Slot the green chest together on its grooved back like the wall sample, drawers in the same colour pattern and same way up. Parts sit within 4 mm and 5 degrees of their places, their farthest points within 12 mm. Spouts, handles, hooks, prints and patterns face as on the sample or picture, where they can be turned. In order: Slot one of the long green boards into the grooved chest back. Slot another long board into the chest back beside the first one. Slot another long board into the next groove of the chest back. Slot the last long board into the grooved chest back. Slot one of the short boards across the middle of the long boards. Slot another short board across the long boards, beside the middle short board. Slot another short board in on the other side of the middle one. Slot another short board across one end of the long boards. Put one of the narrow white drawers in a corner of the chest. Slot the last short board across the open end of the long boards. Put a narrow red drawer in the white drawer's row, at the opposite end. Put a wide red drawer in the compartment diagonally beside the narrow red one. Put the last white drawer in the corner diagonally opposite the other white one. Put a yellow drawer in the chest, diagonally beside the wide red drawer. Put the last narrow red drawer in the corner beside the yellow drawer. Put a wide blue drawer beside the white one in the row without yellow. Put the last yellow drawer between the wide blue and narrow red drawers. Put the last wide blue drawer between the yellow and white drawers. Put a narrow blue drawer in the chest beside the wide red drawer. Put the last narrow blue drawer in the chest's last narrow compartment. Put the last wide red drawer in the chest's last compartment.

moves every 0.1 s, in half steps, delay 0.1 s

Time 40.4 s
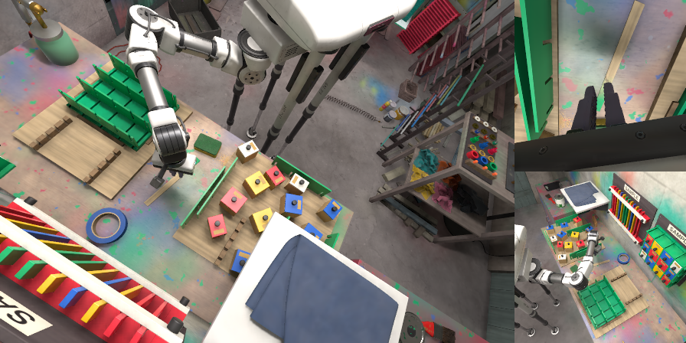C566 R481689315500600499402500518012e449633400

R575504447500540500500
R571504451498536499500
R551508465498526499500e519502451
R532510477498516499500e509514468
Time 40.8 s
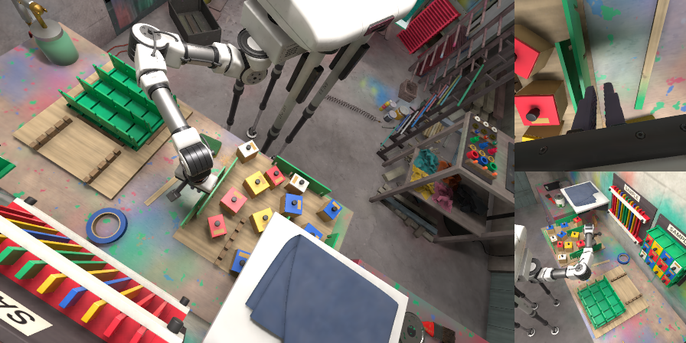C566 R496690304500600499410500544012e454632385

R515508490500508500500e502514485
hold
hold
hold
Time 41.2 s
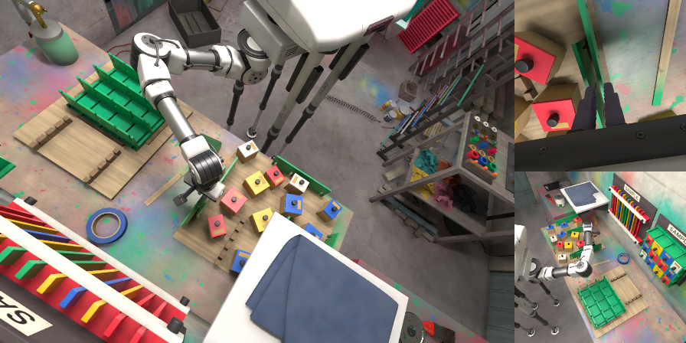C566 R500691301500600499414501551012e455634381

R499504502
R501508503
R500512504
R500512504
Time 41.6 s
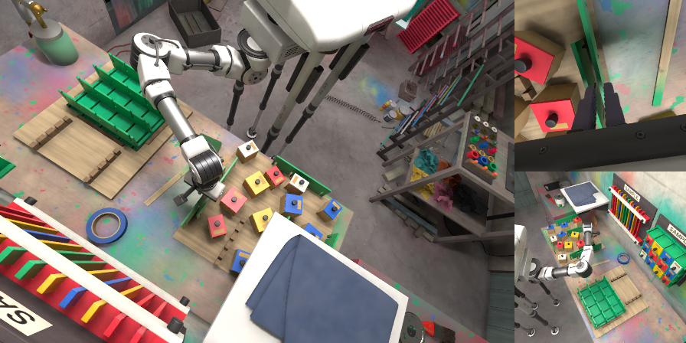C566 R501692302500600499414501551012e455634381

R500512504501500498500
R501512505
R500516504
R499520502
